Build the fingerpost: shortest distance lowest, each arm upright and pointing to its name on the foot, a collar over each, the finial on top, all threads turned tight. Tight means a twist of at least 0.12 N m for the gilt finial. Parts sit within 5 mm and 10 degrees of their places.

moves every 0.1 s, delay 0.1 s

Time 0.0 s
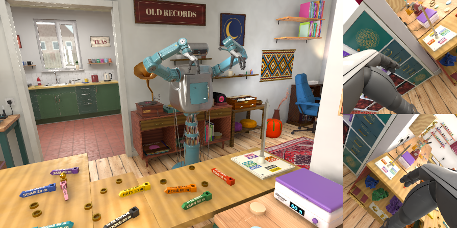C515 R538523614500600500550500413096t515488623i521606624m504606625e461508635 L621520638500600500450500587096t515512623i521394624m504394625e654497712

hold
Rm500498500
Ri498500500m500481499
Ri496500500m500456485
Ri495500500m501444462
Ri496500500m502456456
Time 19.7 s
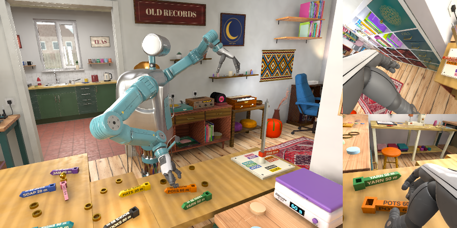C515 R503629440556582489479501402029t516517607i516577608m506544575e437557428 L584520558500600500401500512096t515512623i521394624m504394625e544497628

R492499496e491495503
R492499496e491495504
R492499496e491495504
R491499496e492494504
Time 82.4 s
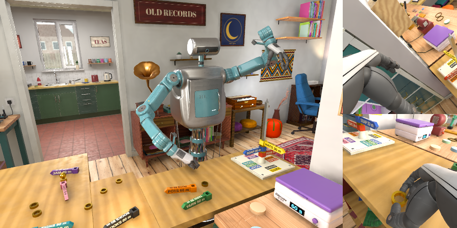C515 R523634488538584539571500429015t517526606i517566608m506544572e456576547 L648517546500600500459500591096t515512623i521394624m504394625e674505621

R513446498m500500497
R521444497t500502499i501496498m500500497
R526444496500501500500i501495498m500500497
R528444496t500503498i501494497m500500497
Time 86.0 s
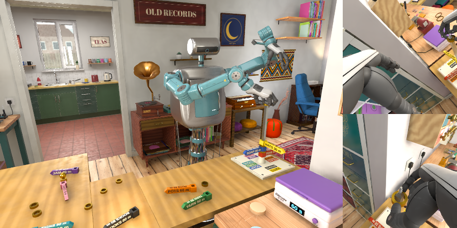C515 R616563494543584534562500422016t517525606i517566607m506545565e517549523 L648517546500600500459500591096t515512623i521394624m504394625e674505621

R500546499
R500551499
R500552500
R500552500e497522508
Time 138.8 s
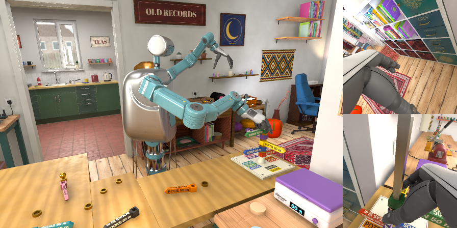C515 R615591493552582523542499409055t515500626i514596627m507544572e523560459 L590517613500600500401500512096t515512623i521394624m504394625e538505673

hold
hold
hold
Rt500499500
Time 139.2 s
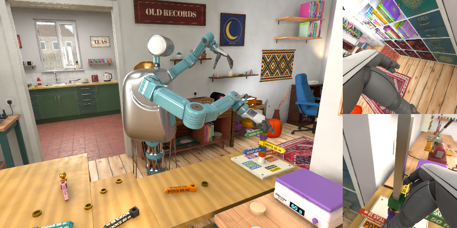C515 R615591493552582523542499409071t515487623i515603624m507544574e523560459 L590517613500600500401500512096t515512623i521394624m504394625e538505673

hold
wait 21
R494496498t500509502i500495501
R486491494t500515502i500489501
R475488490500501500500t500516500i500488501
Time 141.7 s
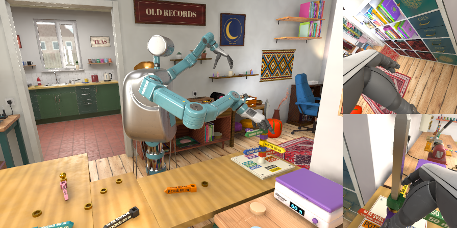C515 R612589492552582523542499409061t515494624i515597626m507544574e521559457 L590517613500600500401500512096t515512623i521394624m504394625e538505673

R466488486500502500500t500512496i500493499
R456498483500506500500t500509490i500493491
R449511481500510500500t501511484i500491486e466499478
R446521480500513500500t501509486i501489483e466500481
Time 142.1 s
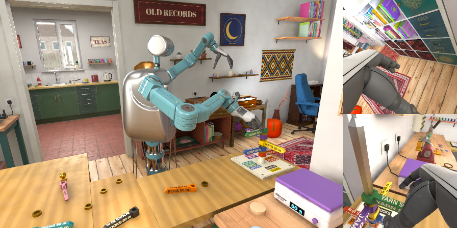C515 R595588484555582519534499406039t516510616i515584619m507544574e510558448 L590517613500600500401500512096t515512623i521394624m504394625e538505673

R446527480500514501500t500505491i500497492
R447530481500514501500t500503496i501497494
R447531481501515501500t500501500i500499500
R447531481501515501500t500505500i501495499m500500498
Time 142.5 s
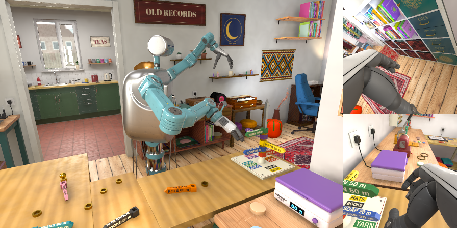C515 R573600475557582508514500401030t516516607i516578608m507544574e495560441 L590517613500600500401500512096t515512623i521394624m504394625e538505673

R447529481500515501500t500501500i500499500m499500500
R447527481500515501500t500504498i500497498m500500499
R448524482500514501500t500498499i500501498m500500501e474491493
R457518485500511501500i500501499
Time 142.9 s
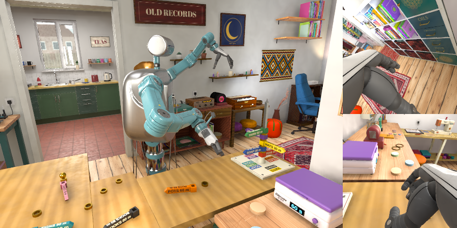C515 R550611465557582496493500400025t516519606i516575607m506544573e483558437 L590517613500600500401500512096t515512623i521394624m504394625e538505673

R469512488500508501500
R474510490500507501500
R475510491500506500500e480502500
R475509491500506500500e474509503
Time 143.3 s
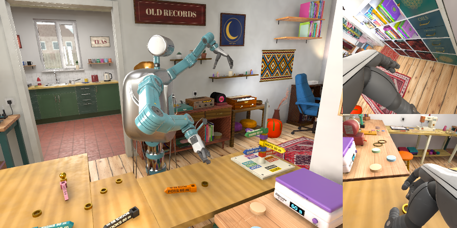C515 R538616460556582490482500402029t516517607i516577607m506544574e475556436 L590517613500600500401500512096t515512623i521394624m504394625e538505673

R474508491500506501500e472509504
R474507491500507501500e472506504
R474507491500507500500e471505506
R473508490500506500500e470503507
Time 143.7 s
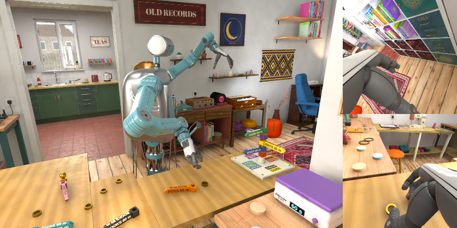C515 R528619455555582485473500404029t516517607i516577607m506544574e463558437 L590517613500600500401500512096t515512623i521394624m504394625e538505673

R470508489500506501500e466502508
R468507489500506501500e464499510
R467506489499507500500e463496510
R463506488499506500500e458495516
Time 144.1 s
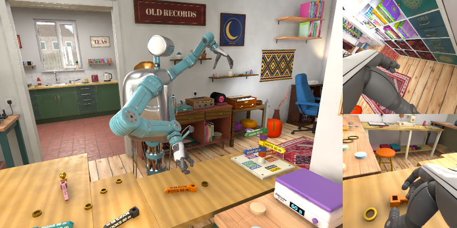C515 R515622450553583480465500406029t516517607i516577607m506544574e448558440 L590516613500600500401500512096t515512623i521394624m504394625e538505673

R456507486500506500500e446492525
R454507486500505500500e433497543
R461505488500503500500e429509564
R469503491499502500500e438519577
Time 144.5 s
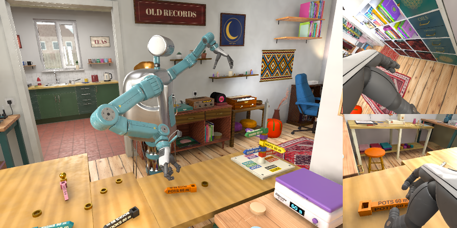C515 R497625443551583478459501409029t516517607i516577607m506544574e421557456 L590517613500600500401500512096t515512623i521394624m504394625e538505673

R473502493e455519578
R474502494500501500500e470515573
R469503492500501500500e478511575
R460504490500500500500e485509584
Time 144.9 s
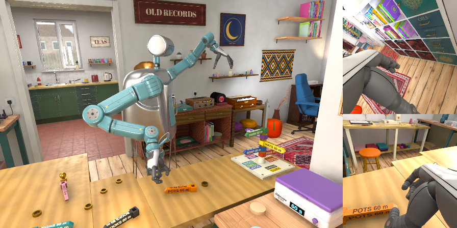C515 R486626439551583477457500410029t516517607i516577607m506544574e405564488 L590517613500600500401500512096t515512623i521394624m504394625e538505673

R452504489e493505582
R446503489500498500500e500500572
R441503488500496500500e505498558
R440503488500495500500e506497541
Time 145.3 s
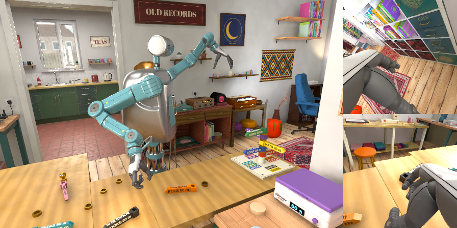C515 R463627433551583479460501408029t516517607i516577607m506544574e402564518 L590517613500600500401500512096t515512623i521394624m504394625e538505673

R442502488499494500500e505498525
R447502489499494500500e503499512
R453502490499494500500e501500503
R457502491500493501500e499500496
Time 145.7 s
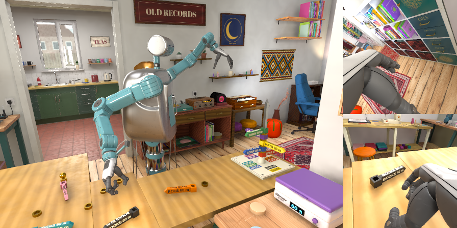C515 R440628428553583482468500405029t516517607i516577607m506544574e403563524 L590517613500600500401500512096t515512623i521394624m504394625e538505673

R460503492500492501500e498500492
R461504493500491500500e499504489
R461504493500491500500
R459504492500488501500
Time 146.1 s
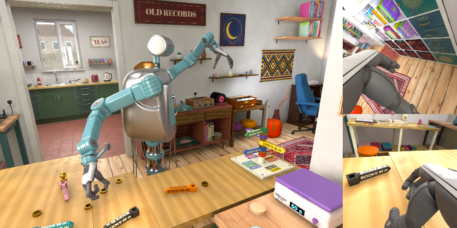C515 R423630424554583489479501402029t516517607i516577607m506544574e403565520 L590517613500600500401500512096t515512623i521394624m504394625e538505673

R455505491500485501500
R461505493500486500500e505518467
R473504496500490500500e505513474
R486503499500495501500
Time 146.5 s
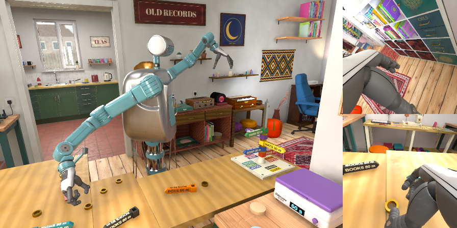C515 R407631420556583499498500400029t516517607i516577607m506544574e405572508 L590517613500600500401500512096t515512623i521394624m504394625e538505673

R494501499
hold
hold
R501501500t500501500
R507505501t500502500i500499500
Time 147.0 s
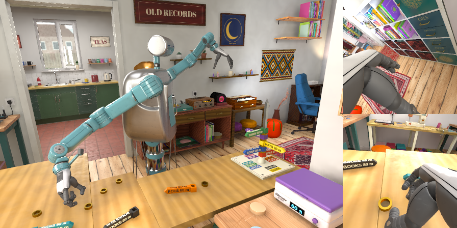C515 R406632420555584500500500400029t516517607i516577607m506544574e405572506 L590517613500600500401500512096t515512623i521394624m504394625e538505673

R514510500t500504499i500496499m500500498
R517517500t500501500i500499500m499500500
R516520500t500502500i500498500
R510517500t500503500i500496501m500500501
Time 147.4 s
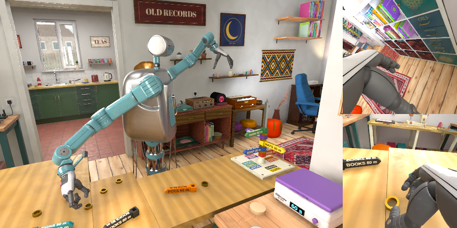C515 R412637420555584500499500400025t516520606i516575607m506544573e407575507 L590517613500600500401500512096t515512623i521394624m504394625e538505673

R505512499t501504500
R502506499i501495500
R501502500i501495500
Ri501495500
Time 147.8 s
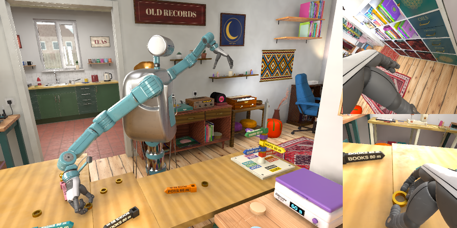C515 R414641420555584500499500400019t517523606i517570608m506544574e409577507 L590517613500600500401500512096t515512623i521394624m504394625e538505673

Rt500503500i500495500
Rt500499500i499500500
Rt500502500i500498499m500500499
R500499500t500504499i501496498m500500497
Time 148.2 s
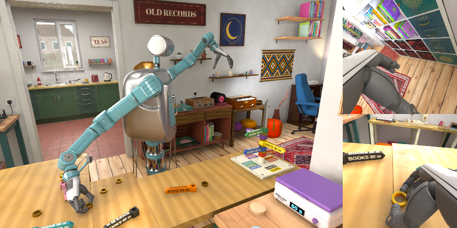C515 R414641420555584500499500400017t517523606i517567608m506544574e409577507 L590517613500600500401500512096t515512623i521394624m504394625e538505673

R500492500t500506498i501494497
R500484500t500504498i501495498m500500497
R502474500t500503499i501495499m500500497
R508468500i501496499m500500497
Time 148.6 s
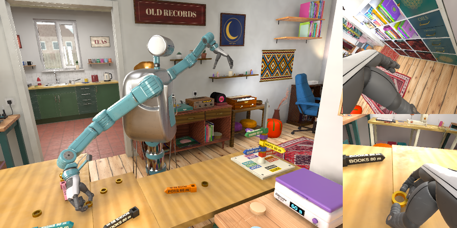C515 R414637420555584500499500400015t517525606i517567607m506544571e406574509 L590517613500600500401500512096t515512623i521394624m504394625e538505673

R524468499i501495499m500500497e488475514
R542473498500501500500m500500497e485467511
R554479499t500504498i501494498m500500497e489473509
R560482500500501500500t500505498i501493497m500500497e496489506
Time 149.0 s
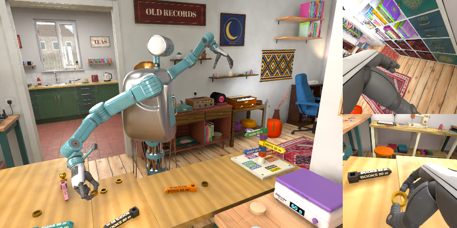C515 R426624420554584500498500400015t517525607i518567608m506544567e401562514 L590517613500600500401500512096t515512623i521394624m504394625e538505673

R563485499500501499500i501492497m500500497e500500501
R563487499500502499500t500506497m500501498e502506495
R564488499m500501498e507518492
R564489499500501499500e519540492
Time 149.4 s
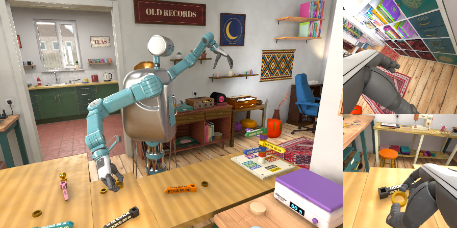C515 R453618422554584499497500400015t518526607i518567608m506544564e402565512 L590517613500600500401500512096t515512623i521394624m504394625e538505673

R562489498e525548489
R561489499500501500500e526542482
R562488500e525535475
R562487502e527531469
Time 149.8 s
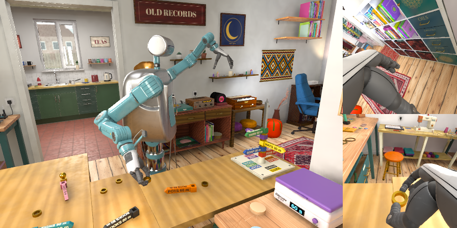C515 R480613423554584498496500400015t518526607i518567608m506545563e413584505 L590517613500600500401500512096t515512623i521394624m504394625e538505673

R561485504500498500500
R561484506500496500500
R560481509500494500500
R558478513500492500500
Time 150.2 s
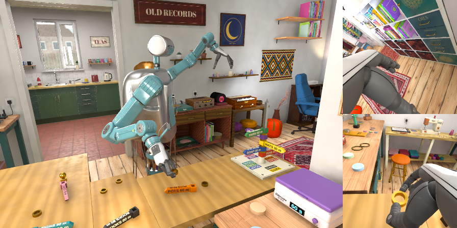C515 R506607426554584500499500400015t518526607i518567608m506545563e427594490 L590517613500600500401500512096t515512623i521394624m504394625e538505673

R553473518500488500500
R549469522500484500500
R547465522500482500500
R546462519500482500500e533484448
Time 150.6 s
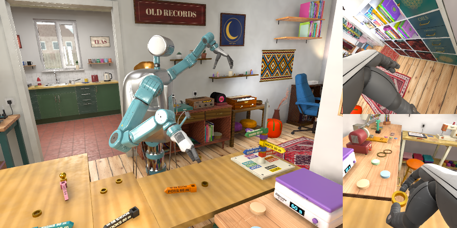C515 R528594435553584510518500402015t518526607i518567608m506545563e441593471 L590517613500600500401500512096t515512623i521394624m504394625e538505673

R547460516500483499500e538477447
R547459513501483500500
R547458511501483500500
R547458510500484499500
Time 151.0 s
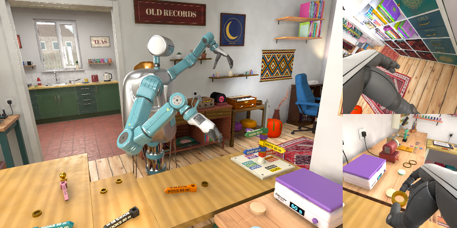C515 R548577443549584523542500409015t518526607i518567608m506545563e460581450 L590517613500600500401500512096t515512623i521394624m504394625e538505673

R548459511500484499500
R548460512500483499500
R544467514500484499500
R539475516501486499500
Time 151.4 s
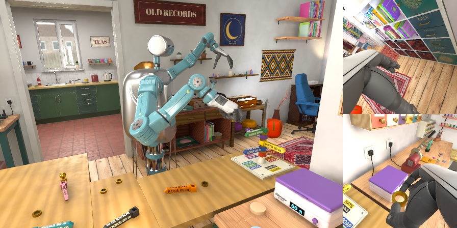C515 R568560450542585533562500422015t518526607i518567608m506545563e475560437 L590517613500600500401500512096t515512623i521394624m504394625e538505673

R537479517501486499500e534481496
R541481522501484498500e550500507
R546483531501481499500e561507515
R548486538500479499500
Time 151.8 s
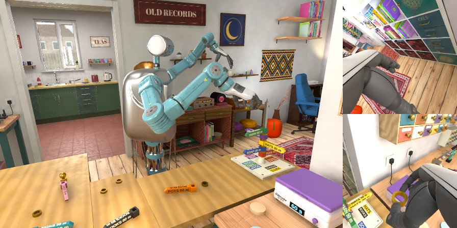C515 R583552459533584543578501438015t518526607i518567608m506545563e495556440 L589517613500600500401500512096t515512623i521394624m504394625e538505673

R548489543499479499500t500503498i501493497
R546493545500479499500t499504498
R545496546500479499500t499505498i501492497
R542498543500480499500t499506497i501491496
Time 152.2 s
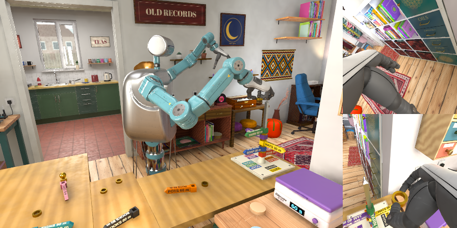C515 R602548478518584551594501465015t518526607i518567608m506545563e518554453 L590517613500600500401500512096t515512623i521394624m504394625e538505673

R538498539500483499500
R528498528501487499500
R517499518501492499500
R508500508500497499500t500505498i502492497
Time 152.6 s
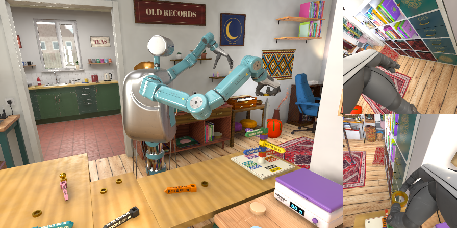C515 R615547494506584554599501488015t517526607i517567608m506545563e530550463 L590517613500600500401500512096t515512623i521394624m504394625e538505673

Rt500502499i501495498
Rm500500501
Rt499502499
Rm500500502
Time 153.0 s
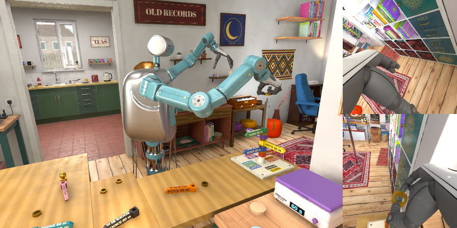C515 R616547495506584554599500489016t518526607i517567608m506545563e531550464 L590517613500600500401500512096t515512623i521394624m504394625e538505673

hold
R500502499
R500508497
R500513497
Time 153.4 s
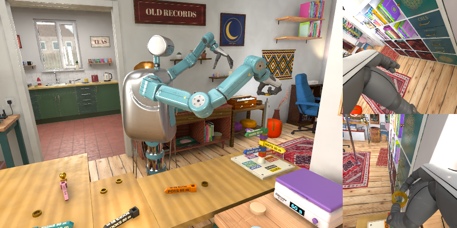C515 R616548495506584554599500489016t517525607i517567608m506545565e530551464 L590517613500600500401500512096t515512623i521394624m504394625e538505673

R500516498
R500517500
R500516500
R500517500
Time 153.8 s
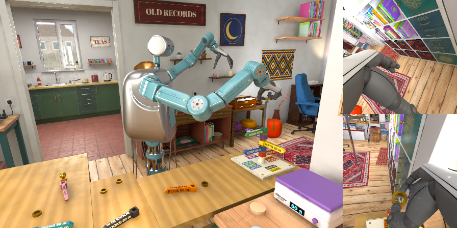C515 R616555494506584554599500489016t517525607i517567608m506545565e528555463 L590517613500600500401500512096t515512623i521394624m504394625e538505673

R500519500
R499527500
R500536500
R500543500
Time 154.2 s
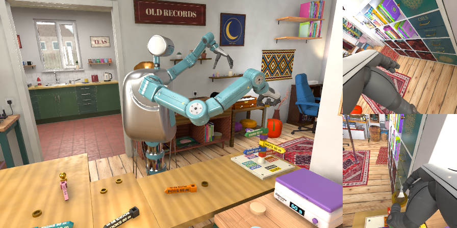C515 R616565494506584554599500489016t517525607i517567608m506545565e525561463 L590517613500600500401500512096t515512623i521394624m504394625e538505673

R500545500
R500542500
R500535500
R500526500t500501499i500497499
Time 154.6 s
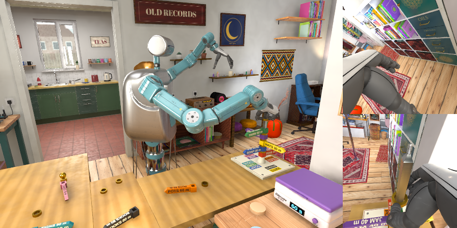C515 R616583494506584554599500489016t517525607i517567608m506545565e521570464 L590517613500600500401500512096t515512623i521394624m504394625e538505673

R500517500t500501500i500499500
R500509500t500499500i500501500
Rt500498500i500502500
R500500500t500497500i500502500
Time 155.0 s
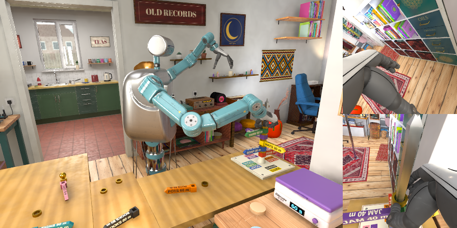C515 R616589494506584554599500489017t517525607i517568609m506545565e520572464 L590517613500600500401500512096t515512623i521394624m504394625e538505673

R500496500t500497500i500503500
R500492500t498493500i499508499m500499503
R500489500m500499505
R500489500t499496499m500499507
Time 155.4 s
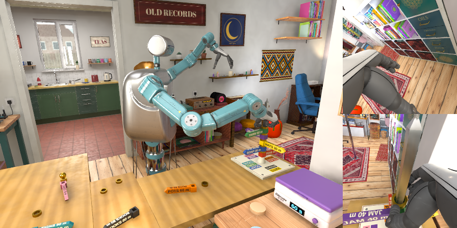C515 R616587494506584554599500489025t516519607i517573608m506544566e521571464 L590517613500600500401500512096t515512623i521394624m504394625e538505673

Rm500500506
Rm500500504
Rm500500503
hold
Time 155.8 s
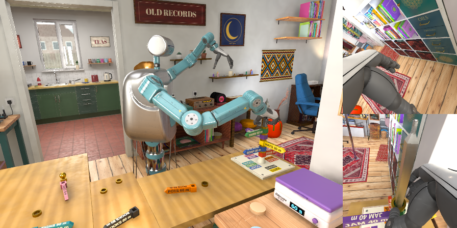C515 R616585494506584554599500489028t516517606i516577607m506544574e521570464 L590517613500600500401500512096t515512623i521394624m504394625e538505673

Rt501499501i500501502
Rt502496507i499506509
Rt503487515i498516516
Rt498478516i499521515
Rt496476510i500521507
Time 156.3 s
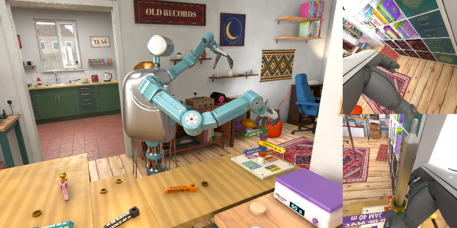C515 R616585494506584554599500489048t518505621i514593623m506544574e521570464 L590517613500600500401500512096t515512623i521394624m504394625e538505673

Rt498483503
Rt500492499i501505499
Rt501497499
hold
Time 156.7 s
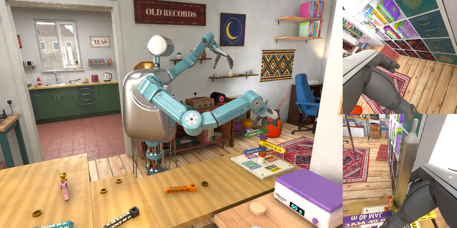C515 R616585494506584554599500489071t516488623i515605624m506544574e521570464 L590517613500600500401500512096t515512623i521394624m504394625e538505673

R499498497t499507501i500495501
R498494491t499513501i500490501
R497490483t500514501i500489501
R494486475500498499500t500511500i500487500
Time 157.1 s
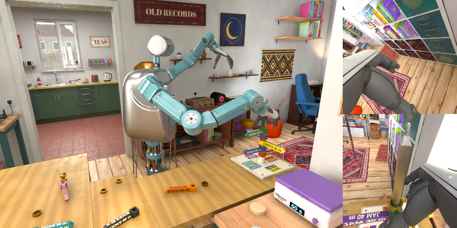C515 R615583490506584554599500489055t515499624i515596625m506544574e521568462 L590517613500600500401500512096t515512623i521394624m504394625e538505673

R486485470501494499500t500507500i500487500
R474489468500486500500t500508500i500487500
R465496470500478500500t500511500i500494500
R460500474500473500500t500505500i500495500
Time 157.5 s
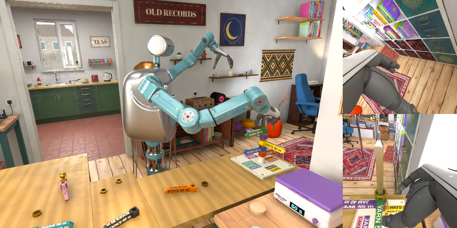C515 R606579477496584554600499508038t515510624i515582625m506544574e517564456 L590517613500600500401500512096t515512623i521394624m504394625e538505673

R457504478500472500500t500504500i500496500
R457506481499471500500t500503500
R456508482499471501500
R455508482500471501500t500502500i500497500
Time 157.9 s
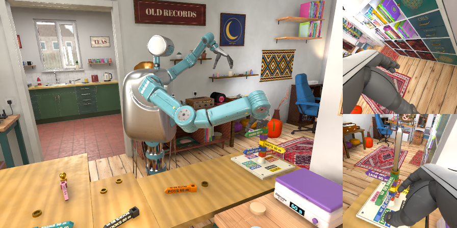C515 R587581467475584548588499548031t515515624i515578625m506544574e515561452 L590517613500600500401500512096t515512623i521394624m504394625e538505673

R454511480500471501500i499500500
R452514477499471500500t500502500i500497500e492487490
R451517475499472500500t500501500i500501500e487483486
R451520472499475501500e486484486
